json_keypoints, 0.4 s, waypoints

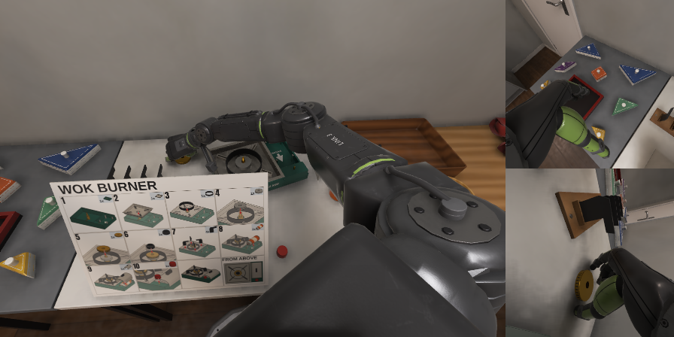R 674 -156 13, 52 -15 -84, 29 96 1, 50, tips 14 2 124, 15 91 125, 6 44 74, -10 40 66, -21 39 59. L 614 331 321, -3 -41 -91, -84 -48 25, 96, tips 15 12 123, 21 -106 124, 4 -106 125, -13 -107 122, -28 -104 102. Base. Head -36 51. Camera 86 -43 615, 51 -37 -78, -59 -81 0
{"right": {"points": [611.9, -137.7, 113.7, 664.1, -189.7, 12.6, 684.5, -122.4, 13.0], "thumb": [13.7, 1.9, 124.2], "index": [14.7, 90.9, 125.2], "middle": [6.1, 43.5, 74.0], "ring": [-9.7, 40.4, 65.8], "little": [-21.2, 39.1, 59.5]}, "left": {"points": [617.9, 380.8, 430.6, 565.0, 303.5, 335.8, 662.4, 359.3, 306.8], "thumb": [15.0, 12.0, 123.1], "index": [21.1, -105.7, 124.2], "middle": [4.0, -106.2, 125.3], "ring": [-12.6, -106.9, 121.5], "little": [-28.2, -104.4, 102.2]}, "base": [0.0, 0.0, 0.000], "head": [-0.627, 0.888]}

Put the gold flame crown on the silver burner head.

{"right": {"points": [611.8, -138.6, 111.7, 665.0, -186.7, 10.5, 683.1, -127.1, 10.9], "thumb": [14.7, 7.0, 124.2], "index": [14.6, 85.0, 125.2], "middle": [6.1, 43.8, 73.4], "ring": [-9.7, 40.5, 65.3], "little": [-21.0, 39.1, 59.6]}, "left": {"points": [618.9, 380.8, 430.0, 565.9, 303.5, 335.1, 663.3, 359.4, 306.2], "thumb": [15.0, 11.9, 123.1]}, "base": [-0.2, -0.2, 0.000]}
